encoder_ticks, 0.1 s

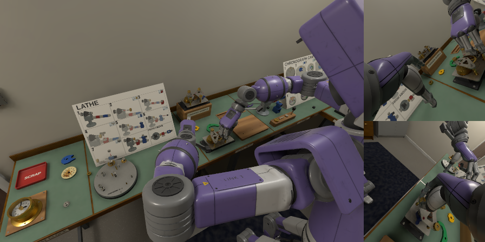R joints 107 24 -96 95 105 -52 -39, 436 62 76, 0 -1 -100, -20 98 -1, 8, tips 14 36 124, 24 59 125, 5 58 125, -10 42 57. L joints -29 100 27 122 -6 -10 88, 493 247 120, 41 -20 -89, -75 48 -45, 96, tips 15 12 123, 24 -105 124, 6 -106 125, -10 -40 66. Torso joints 444. Base. Camera 0 539 713, 66 -34 -67, -45 -89 0
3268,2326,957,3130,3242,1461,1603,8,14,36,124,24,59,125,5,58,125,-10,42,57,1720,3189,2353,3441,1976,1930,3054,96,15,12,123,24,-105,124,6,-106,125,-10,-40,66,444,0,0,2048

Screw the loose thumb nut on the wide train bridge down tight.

3329,2355,868,3239,3049,1594,1985,0,17,51,118,22,49,122,5,52,122,-10,42,56,1714,3190,2358,3440,1973,1930,3056,96,15,12,123,24,-106,124,5,-106,125,-10,-40,66,445,0,0,2048
